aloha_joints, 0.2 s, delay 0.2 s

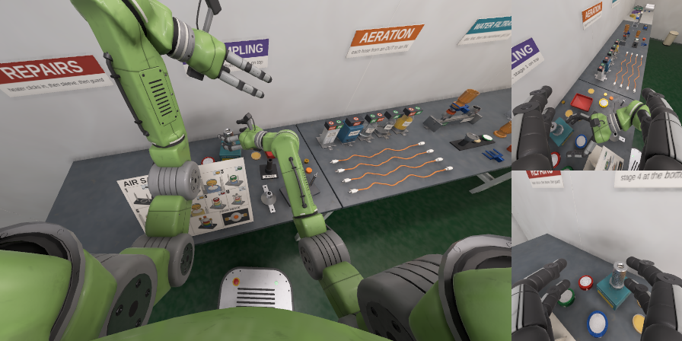R joints -18 -18 74 60 57 -68 71, 604 111 278, 57 74 -36, 79 -61 1, 86, tips 18 -51 146, 18 51 146, -18 51 146, -18 -51 147. L joints 1 25 68 75 118 -161 151, 547 45 530, 51 -64 -57, -78 -63 0, 126, tips 18 74 147, 18 -74 147, -18 -74 147, -18 74 147. Torso joints 704. Base. Camera 106 3 740, 57 2 -82, 3 -100 0
[0.020, 0.444, 1.180, 1.314, 2.063, -2.804, 2.633, 1.00, 0.018, 0.074, 0.147, 0.018, -0.074, 0.147, -0.018, -0.074, 0.147, -0.018, 0.074, 0.147, -0.311, -0.311, 1.291, 1.049, 1.002, -1.186, 1.243, 0.69, 0.018, -0.051, 0.146, 0.018, 0.051, 0.146, -0.018, 0.051, 0.146, -0.018, -0.051, 0.147, 0.704, 0.000, 0.000, 0.000]

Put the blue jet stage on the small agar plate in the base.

[0.021, 0.444, 1.180, 1.314, 2.063, -2.804, 2.632, 1.00, 0.018, 0.074, 0.147, 0.018, -0.074, 0.147, -0.018, -0.074, 0.147, -0.018, 0.074, 0.147, -0.310, -0.308, 1.082, 1.018, 1.059, -0.974, 0.976, 0.69, 0.018, -0.051, 0.146, 0.018, 0.052, 0.146, -0.018, 0.051, 0.146, -0.018, -0.051, 0.146, 0.704, 0.000, 0.000, 0.000]
